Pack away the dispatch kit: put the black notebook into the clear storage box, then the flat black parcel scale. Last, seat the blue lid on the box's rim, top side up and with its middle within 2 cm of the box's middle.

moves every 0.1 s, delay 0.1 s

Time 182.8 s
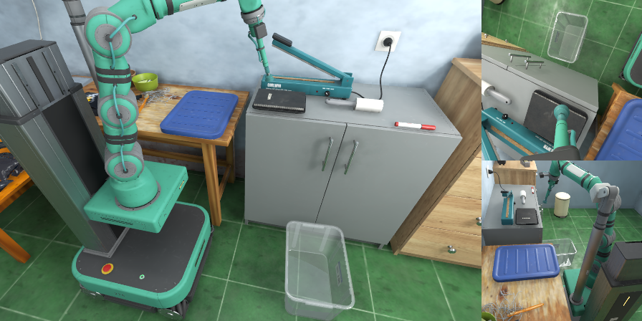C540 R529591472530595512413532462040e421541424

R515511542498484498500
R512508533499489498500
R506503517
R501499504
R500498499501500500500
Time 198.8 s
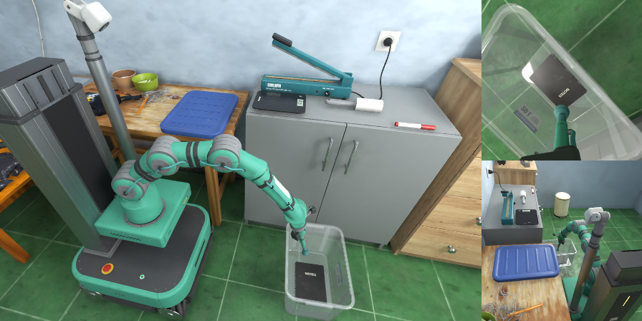C540 R575765401530595496429526565040e486622409

R487448515498489497500
R487448514498489498500
R488448514498489499500
R487448515497488501500
R487448515497488501500
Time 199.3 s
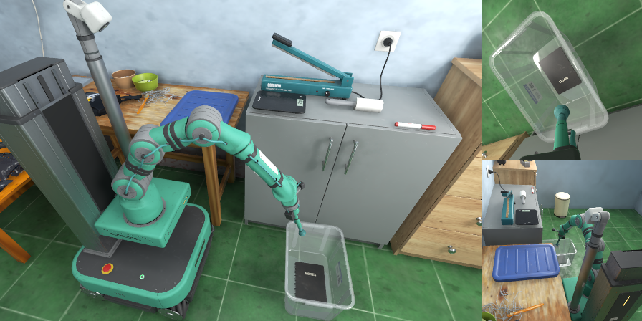C540 R568737409535594499418532547040e471600413

R487448515497488501500
R486449515497488502500
R487449515497488502500
R487449515496487501500
R487448515496487501500
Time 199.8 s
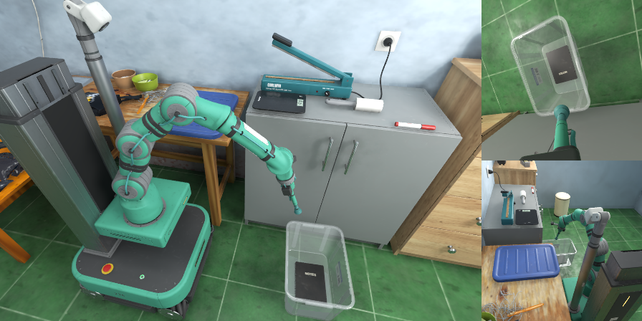C540 R561709418535594500409534524040e454585416

R486448515497487501500
R486449515497487501500
R487449515497487501500
R487449516497487501500
R487450517497487501500
